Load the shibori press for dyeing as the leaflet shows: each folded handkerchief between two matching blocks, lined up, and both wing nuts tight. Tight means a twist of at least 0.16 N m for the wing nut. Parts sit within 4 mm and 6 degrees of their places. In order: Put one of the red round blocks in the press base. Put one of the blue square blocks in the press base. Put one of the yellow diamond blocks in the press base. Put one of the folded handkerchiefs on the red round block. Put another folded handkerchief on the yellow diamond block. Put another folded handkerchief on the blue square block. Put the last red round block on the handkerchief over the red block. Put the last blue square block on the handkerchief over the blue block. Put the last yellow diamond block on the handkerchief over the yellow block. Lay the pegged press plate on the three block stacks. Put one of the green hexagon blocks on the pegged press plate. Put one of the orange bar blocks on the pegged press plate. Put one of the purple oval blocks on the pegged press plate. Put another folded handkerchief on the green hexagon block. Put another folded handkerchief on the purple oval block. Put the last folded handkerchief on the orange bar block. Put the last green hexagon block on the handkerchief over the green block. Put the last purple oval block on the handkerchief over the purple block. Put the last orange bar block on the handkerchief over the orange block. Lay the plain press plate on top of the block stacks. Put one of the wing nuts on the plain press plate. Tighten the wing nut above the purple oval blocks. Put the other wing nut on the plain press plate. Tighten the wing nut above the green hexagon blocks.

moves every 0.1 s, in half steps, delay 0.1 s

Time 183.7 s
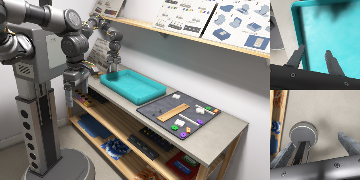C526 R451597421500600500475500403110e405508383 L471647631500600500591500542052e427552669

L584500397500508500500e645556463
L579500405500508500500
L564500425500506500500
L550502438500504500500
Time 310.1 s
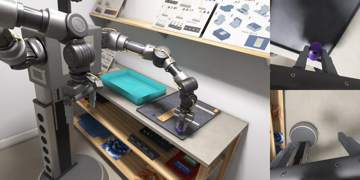C526 R461597396500600500458500409110e409508368 L584669485501600500581500441031e546574523

L441456601499506502500e524448640
L435466609499508502500e512462642
L433468613499510502500
L431470612501510503500
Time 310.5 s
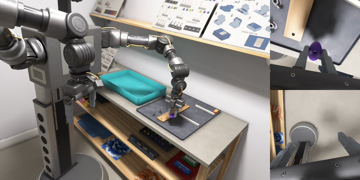C526 R461597396500600500458500409110e409508368 L572660506501600500578499437031e552562552

L432470610501510503500
L433470613501512503500
L433470613501514503500e463480621
L433470615502514501500e453486619
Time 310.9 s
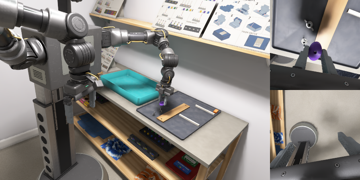C526 R461597396500600500458500409110e409508368 L559653529501600499572499431031e548557579

L433472613502512501500e443496615
L431476614501514503500e431506619
L431480614501514503500e419512620
L430490616501514503500e407526619
